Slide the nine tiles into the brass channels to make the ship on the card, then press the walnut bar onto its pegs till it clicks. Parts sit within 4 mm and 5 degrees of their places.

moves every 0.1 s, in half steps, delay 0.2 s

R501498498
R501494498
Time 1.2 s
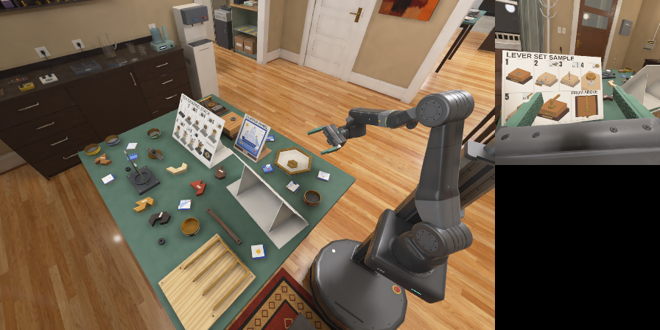C547 R574659432407507463463479590111e647587389

R501480498e501484502
R499464496e499466502
R499452496e500456500
R501448498e501456498
R501450498e501458498
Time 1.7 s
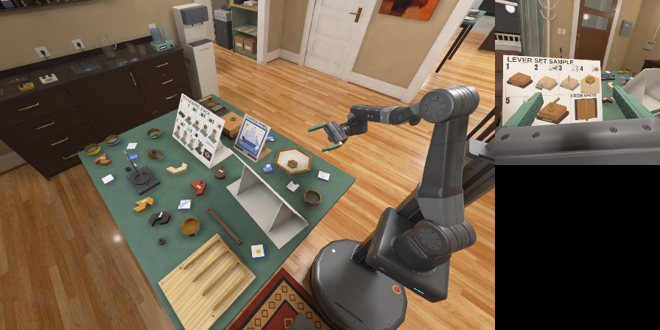C547 R574652432407507463463479590111e647580389

R501458498e500460500
R499460496e499462502
R501460496e499462502
R501468496e498464507
R501484498e496478509
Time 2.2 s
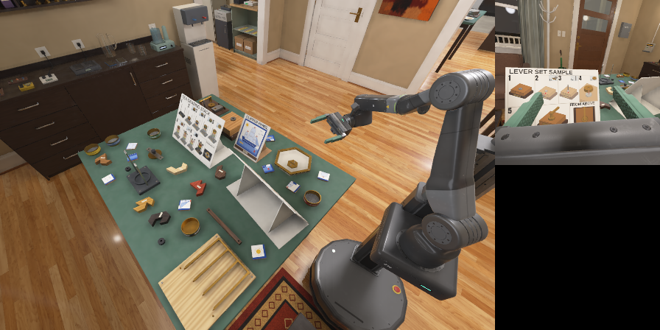C547 R574640432407507463463479590111e647569388

hold
hold
hold
hold
R515526500501512489464
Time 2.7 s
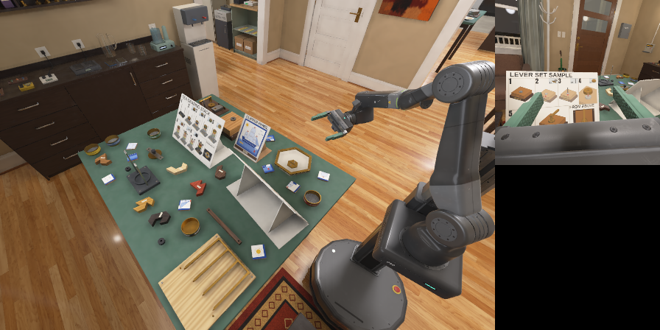C547 R574638432407507463463479590111e647566389

R528560503500526479500
R540582503500534471500
R545594506500538465500
R550600507499540461500
R552602506497542459500
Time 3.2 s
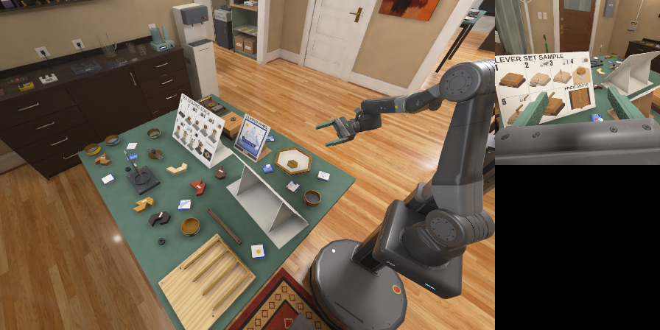C547 R582655433404526485481485597074e650563386

R554602506495540460500
R555602503491538459500
R557600503488538458500
R557598503486538458500
R556598501484538459500
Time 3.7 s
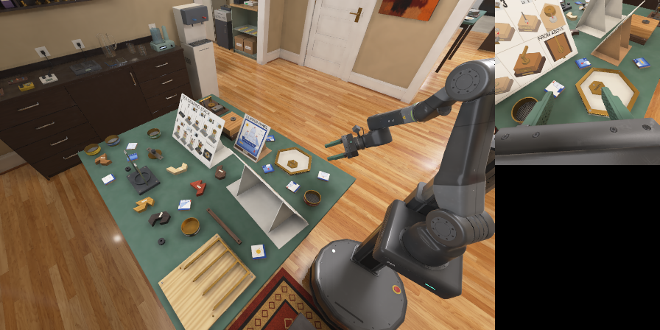C547 R597683435421559515514494599075e651563385

R554592499483536461500
R543574498484528467500
R532554497487520475500
R516528498492510486500
R504508499496504495500
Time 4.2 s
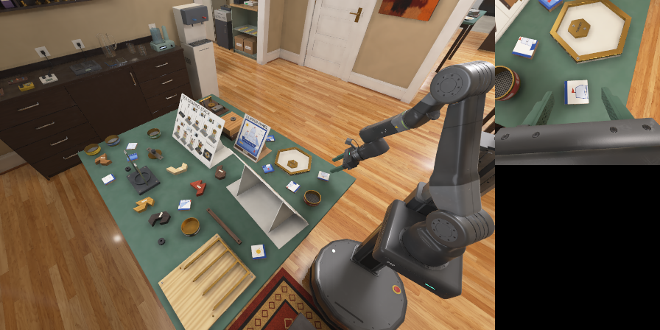C547 R610705436449583523540500592075e644567390

hold
hold
hold
R501498496
R491514496
R471540500500498500500
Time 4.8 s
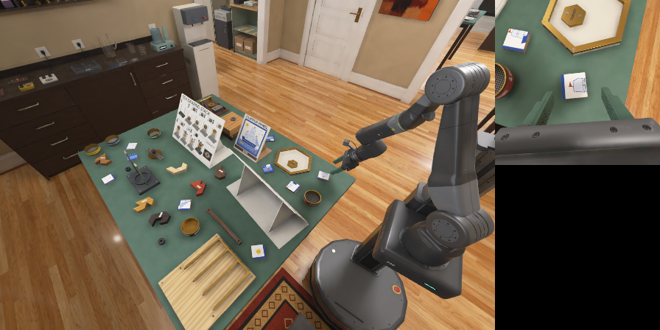C547 R610706436451585522542500591075e643568390

R461558503500496500500
R466558503
R477552500
R487544499
R494530500
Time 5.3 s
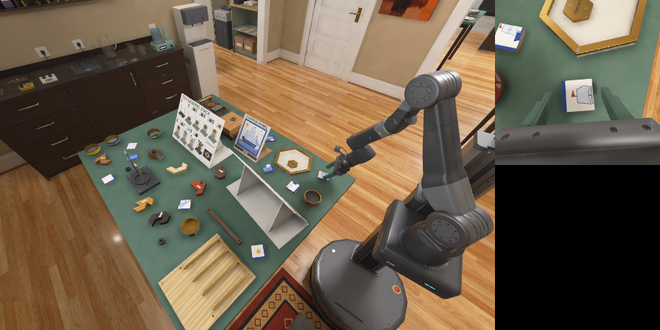C547 R602721437451585521540500592075e636578400

R498512499
hold
hold
hold
hold
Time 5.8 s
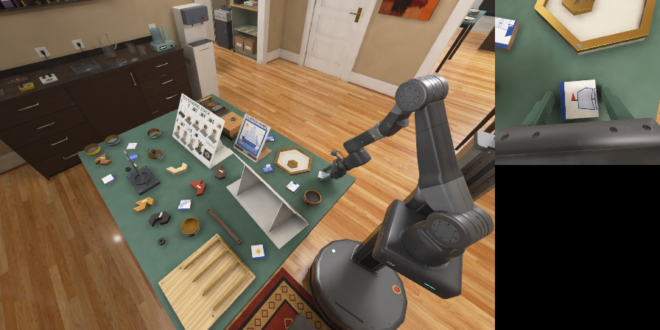C547 R601724437451585521540500592075e635582403

hold
hold
R501498496
hold
hold
hold
R501498498500500500476
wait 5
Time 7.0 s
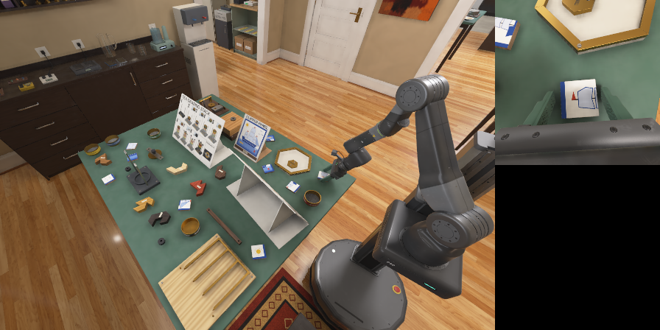C547 R602724437451585521540500592058e635582403

R499478498502500501500
R499442496505500503492
R495422474505502503500
R487428439504504501500
R478446408499504498500
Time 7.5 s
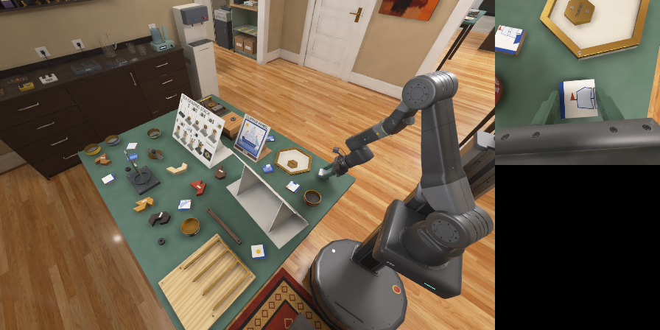C547 R601714435450583523541499591057e637574395

R474468385495504497500
R472482371493502496500
R473486366493500496500
R473486366495494495500
R471486369498488492500
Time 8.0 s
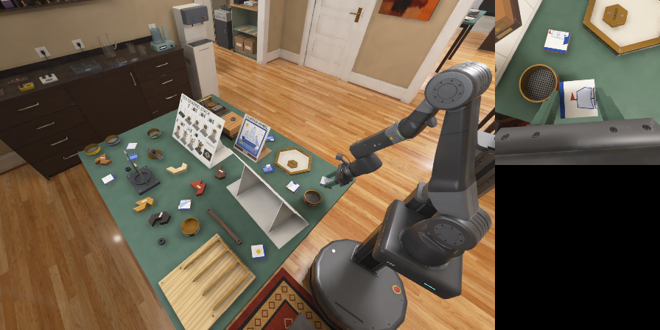C547 R594705405454586522543500590057e632562374

R471484367502480491500
R470484365506470492500
R472486371509462493500
R474488378511460495500
R474486385512460497500
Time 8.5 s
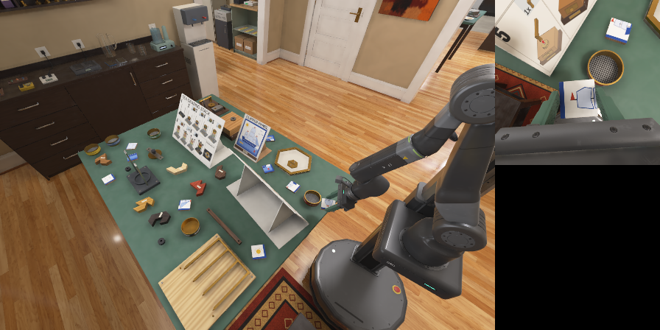C547 R585701370456588516523494597057e626556351

R475486382512458499500
R476484380513456501500e506490442
R484482376513456501500e514492440
R489482374513454503500e516492431
R498482368512454505500e522494425
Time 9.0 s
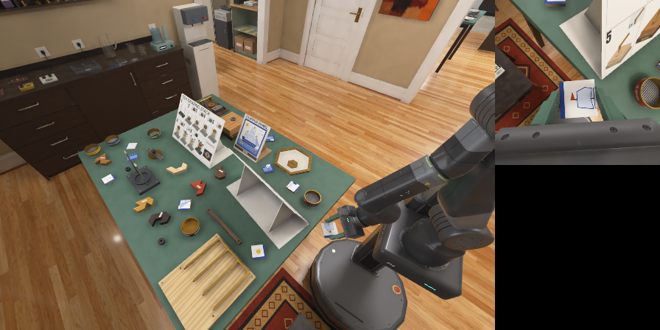C547 R579697338452587509484481597057e626553332

R508482365510458507500e528494430
R518482366508464508500
R525482368504472507500
R536482371497480505500
R545482373495484504500
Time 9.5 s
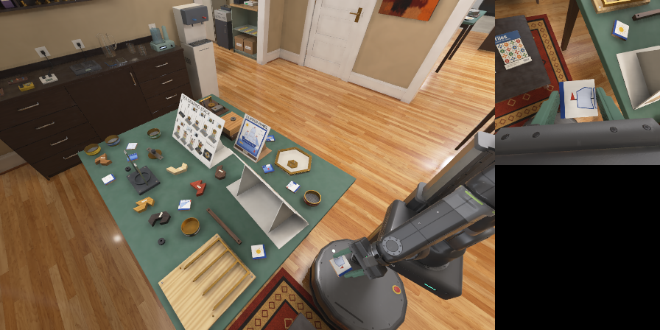C547 R581692302446584500453470583057e633551313

R553482377495484504500
R562484381495484504500
R569484385492484502500
R574484388492486502500
R577486391494488500500
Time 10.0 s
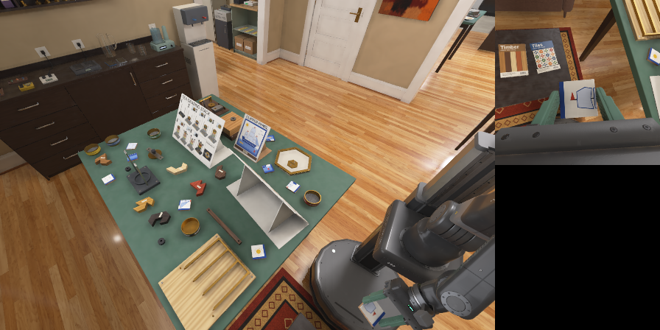C547 R596688269443582489443471577057e645550302

R580486392493490498500
R580486392491492498500
R582486392491494496500
R582486392490498494500
R580486392490500494500
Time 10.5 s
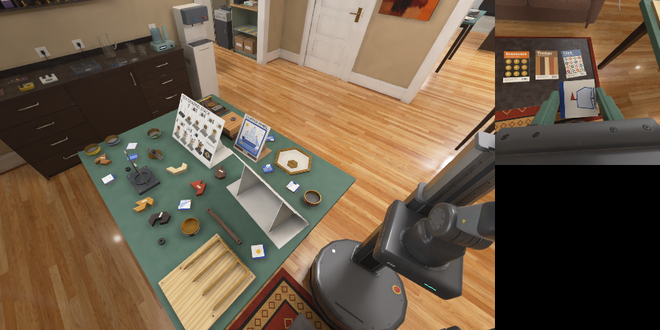C547 R618684239445581479436476573057e654552293

R578486393490502493500
R578486393489504491500
R580486394489506491500
R580486394489508491500
R578486395488510489500
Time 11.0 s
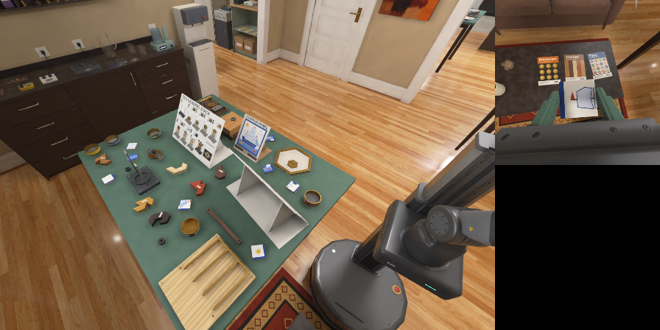C547 R639681210449582473437486577057e662556281

R576486400490510486500
R564488418490508488500
R547490439493506490500
R526492466496504493500
hold
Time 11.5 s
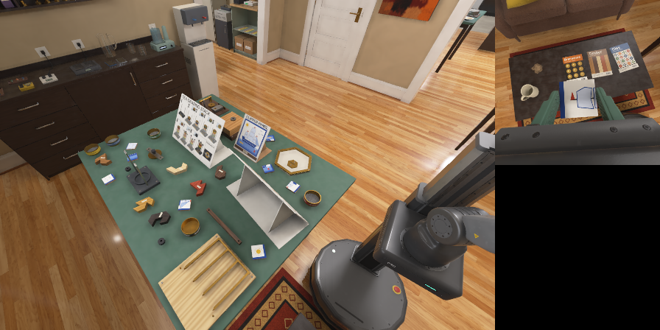C547 R658678186455584471443499582057e668563269

hold
hold
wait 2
R499498504
R498498507
R498498507
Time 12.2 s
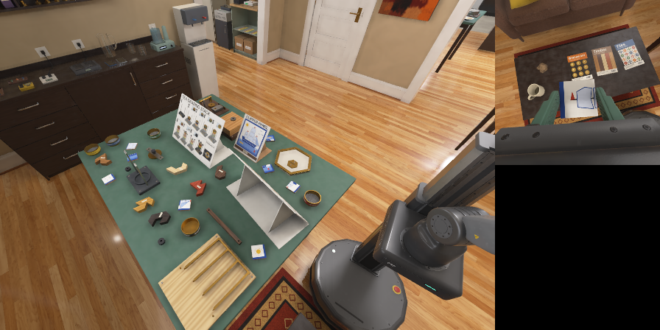C547 R659677184456585470444500583057e668563268

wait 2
R499498504
R499498513
R499498519498498501500
R500496515
hold
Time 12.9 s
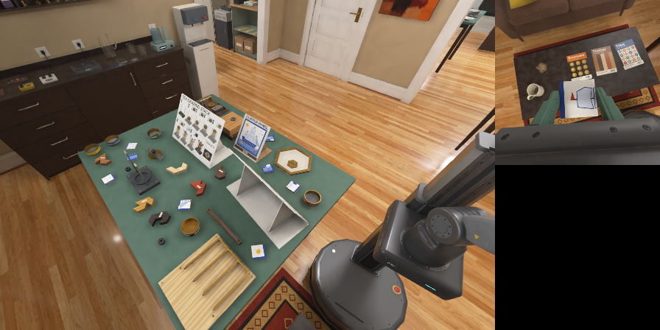C547 R658678186456585470444500583057e668562270

hold
hold
R499498504
B497501503
B491504507
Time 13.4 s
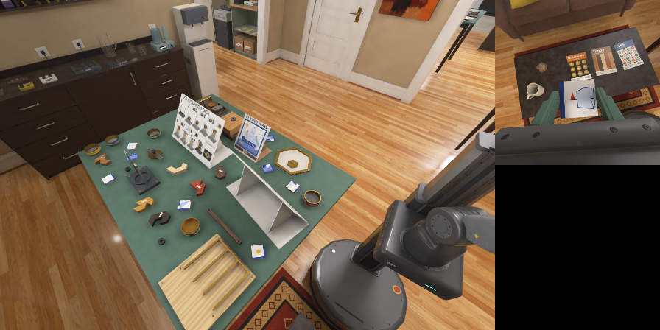C547 R659677187456585469443500582057e668562270

B483506512
B476509517
B470511523
B465513528
B459515532
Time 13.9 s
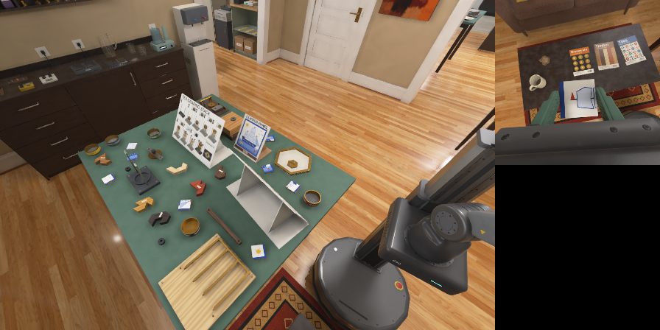C547 R675677193458585467439500579057e681562277

B453517535
B448518539
B444519542
R498498502 B441520545
B437521548
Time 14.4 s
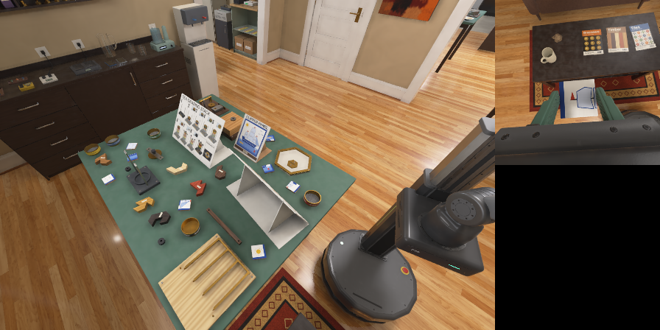C547 R718677211463585462428500570057e712562295

B435522550
B433523551
B432523552
B431523552
B432523552
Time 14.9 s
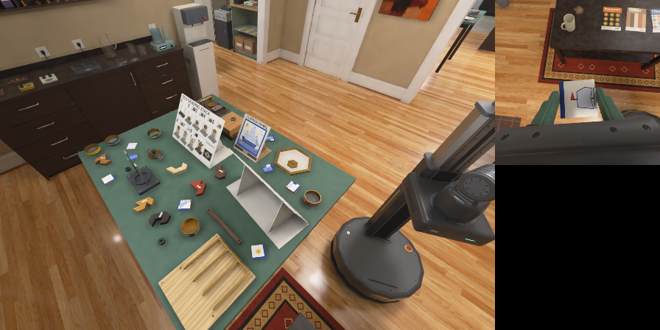C547 R771678244471584455417500555057e749562326

B433523551
B435522549
B437522547
B440521546
B444519543
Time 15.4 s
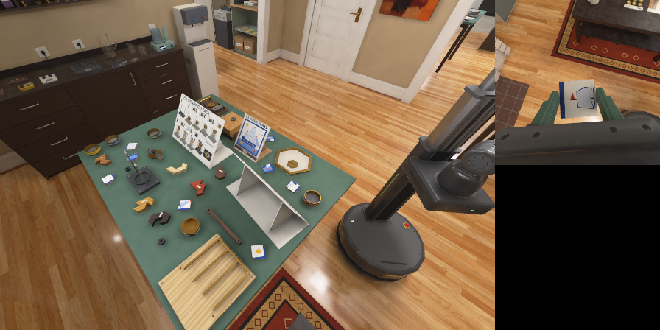C547 R817677288479584451408500538057e780562363

B449518539
B453517535
B458515532
B464512528
B471510523
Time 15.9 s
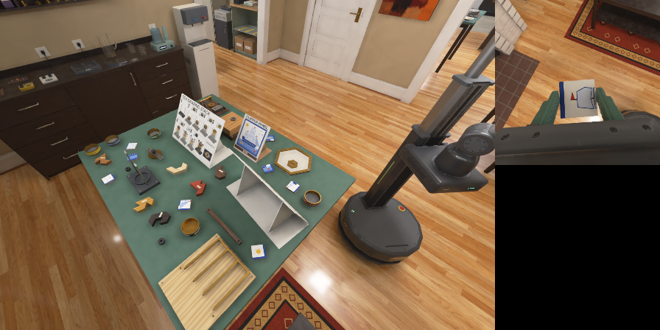C547 R846677327487584448403500525057e799562396

B477509517
B484507512
B491504507
B496501503
B497498500
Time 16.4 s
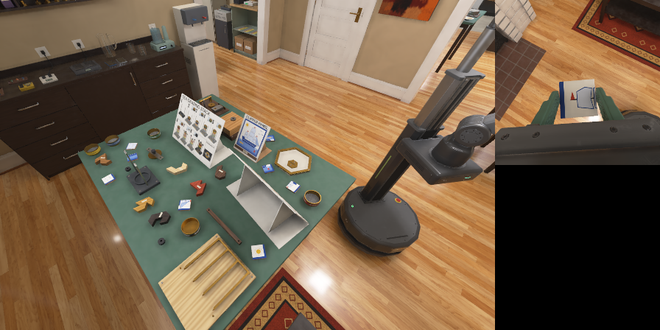C547 R857677344490584447402500519057e805562410

B494495499
B490492498
B486490497
B482487496
B478485495
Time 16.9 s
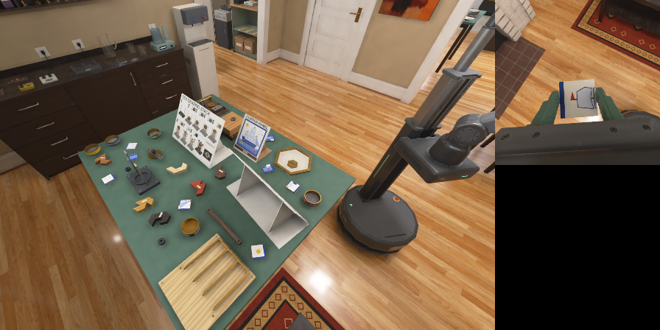C547 R852677347490585448402500519057e801562414

B474482494
B470479494
B467477494
B464475493
B461473492
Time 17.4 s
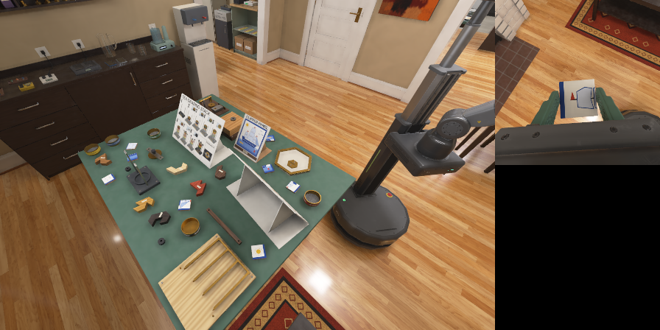C547 R837677358489585448402500521057e788562426

B458470491
B455468491
B452466490
B449465490
B447464489
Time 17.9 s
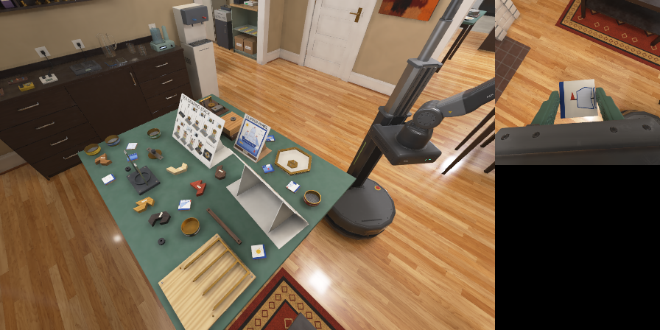C547 R814677376487585448403500525057e767562446

B445462489
B444461489
B442460488
B441459488
B440458488
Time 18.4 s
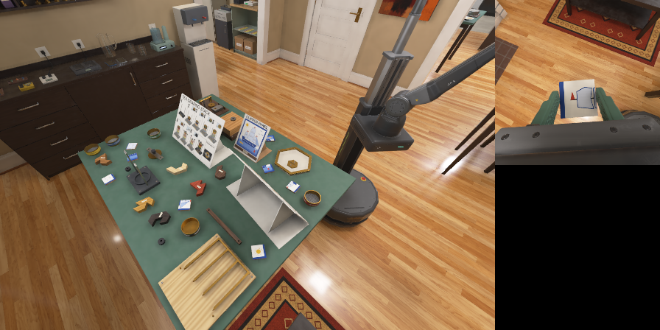C547 R786677401485585449404500529057e741562472

B439457488
B438457487
B438457487
B438457487
B439457488
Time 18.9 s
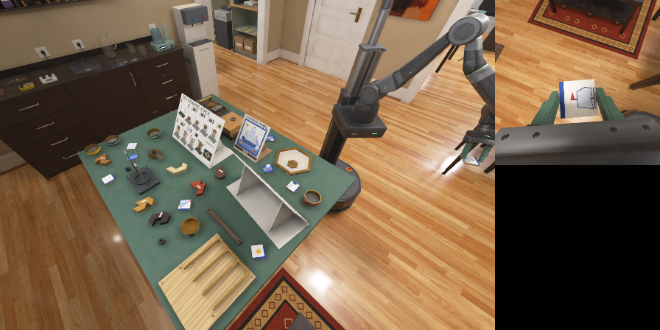C547 R755677429482585450406500533057e714562503

B439458488
B440459488
B441459488
B442460488
B444461488
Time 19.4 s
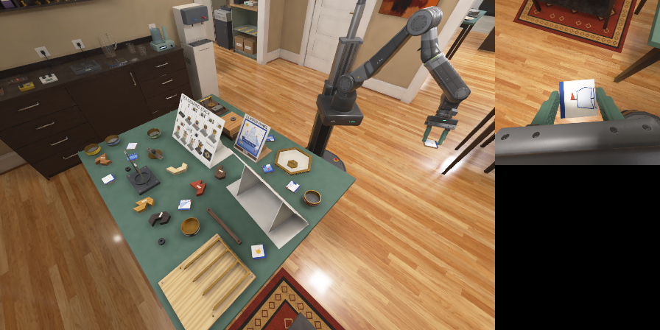C547 R723677462480584450407500538057e689562534

B446462489
B448463490
B450465490
B452467490
B455469491
